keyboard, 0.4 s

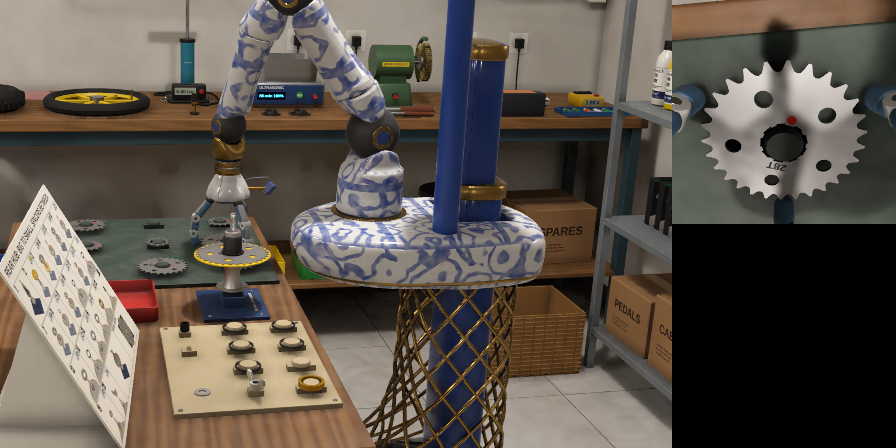R -208 674 2132, 0 100 0, -37 0 -93, 123, tips 0 -69 146, 61 35 147, -60 34 146. Base. Camera 689, 1 28 96, 100 -4 0

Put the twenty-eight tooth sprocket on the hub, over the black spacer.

> f1 x9 thumb 0 6 0 index -3 -2 0 middle 5 -3 0
